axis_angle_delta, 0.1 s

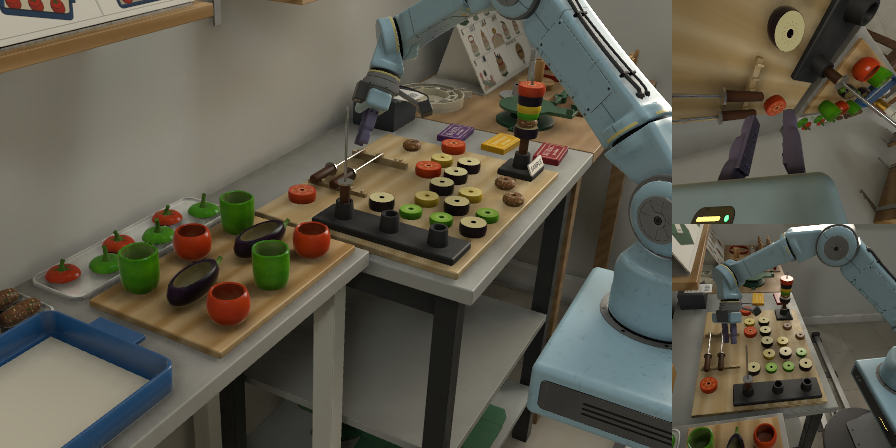R 628 -132 126, 1 56 -83, -61 66 44, 29. Camera -20 1098 636, 45 -78 -45, -86 -51 2

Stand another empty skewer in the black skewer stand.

position: 0.9 -1.0 -0.7; rotation: -0.28 -0.50 0.82 18.9
